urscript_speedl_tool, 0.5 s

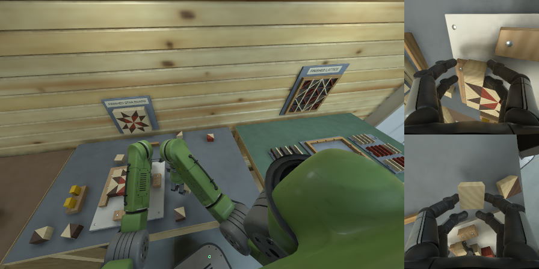R -93 613 290, 1 100 0, -23 0 -97, 40, tips 18 -27 147, 18 28 147, -18 15 143, -18 -15 143. L -305 652 402, -25 93 28, 13 32 -94, 54, tips 18 35 146, 18 -35 146, -18 -35 146, -18 36 146. Base. Camera 712, 0 70 71, 100 0 0

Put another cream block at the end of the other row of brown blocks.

speedl(in_tool([-0.080, 0.038, 0.000, 0.00, -0.01, -0.56]), a=5) # right
rq_move(204) # right
set_thumb([0.000, 0.000, 0.000]) # right
set_index([0.000, 0.000, 0.000]) # right
set_middle([0.000, 0.000, 0.000]) # right
set_ring([0.000, 0.000, 0.000]) # right
speedl(in_tool([-0.103, 0.040, -0.059, -0.09, 0.03, -0.03]), a=5) # left
rq_move(145) # left
set_thumb([0.000, 0.000, 0.000]) # left
set_index([0.000, 0.000, 0.000]) # left
set_middle([0.000, 0.000, 0.000]) # left
set_ring([0.000, 0.000, 0.000]) # left
set_base([0.000, 0.000, 0.000])
